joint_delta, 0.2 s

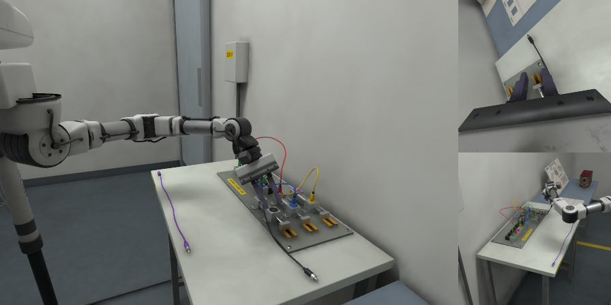R joints -47 84 85 106 -92 -59 -126, 779 -178 982, 23 -57 -79, -88 22 -41, 28. Torso joints 675. Base. Camera 431 -699 1335, 37 87 -33, 92 -38 1

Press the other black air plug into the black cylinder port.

R569476511441487525378500 T501 B500500500
